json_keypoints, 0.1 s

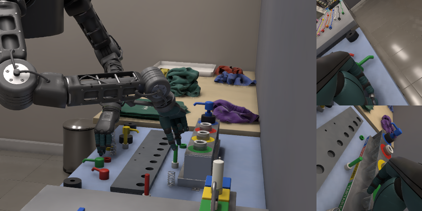R 530 -173 128, 27 -4 -96, 14 99 0, 21, tips 15 22 124, 15 72 126, 6 44 74, -10 40 66. L 255 -8 20, 1 0 -100, 0 100 0, 1, tips 15 -35 124, 16 -58 125, 6 -44 72, -10 -40 64. Base. Camera 712 -1510 559, -17 96 -23, 98 19 4
{"right": {"points": [497.9, -168.9, 242.9, 527.6, -193.4, 127.5, 533.3, -153.1, 127.6], "thumb": [14.7, 21.9, 124.3], "index": [15.3, 71.7, 125.6], "middle": [6.4, 43.5, 74.3], "ring": [-9.8, 40.0, 65.6]}, "left": {"points": [254.3, -7.9, 140.3, 255.0, 2.5, 20.3, 254.9, -18.9, 20.4], "thumb": [15.3, -34.6, 124.3], "index": [16.2, -57.8, 125.2], "middle": [6.3, -44.0, 72.1], "ring": [-9.9, -40.3, 64.4]}, "base": [0.0, 0.0, 0.000]}

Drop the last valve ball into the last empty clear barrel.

{"right": {"points": [483.5, -181.7, 211.2, 521.6, -203.8, 97.7, 523.8, -162.9, 97.8], "thumb": [14.8, 21.7, 124.3], "index": [15.2, 71.8, 125.5], "middle": [6.3, 43.5, 74.4], "ring": [-9.9, 40.0, 65.7]}, "left": {"points": [259.1, -6.7, 165.3, 259.6, 3.0, 45.3, 260.0, -17.0, 45.3], "thumb": [16.4, -45.3, 120.8], "index": [17.9, -47.7, 122.2], "middle": [6.3, -43.9, 69.1], "ring": [-9.9, -40.3, 61.4]}, "base": [0.0, -0.1, 0.000]}
